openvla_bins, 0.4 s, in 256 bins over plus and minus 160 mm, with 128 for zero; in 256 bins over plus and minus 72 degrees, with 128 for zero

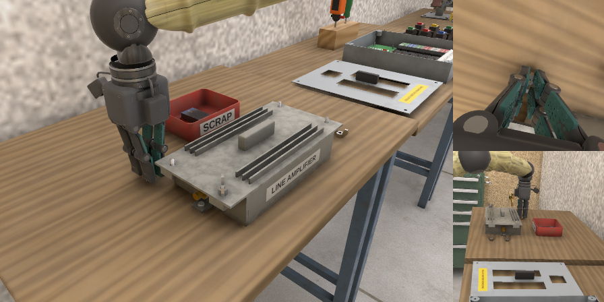R -129 23 580, 1 85 52, 66 -40 64, 9. Camera 352, -1 -85 -52

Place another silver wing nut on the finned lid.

128 125 127 128 128 128 0
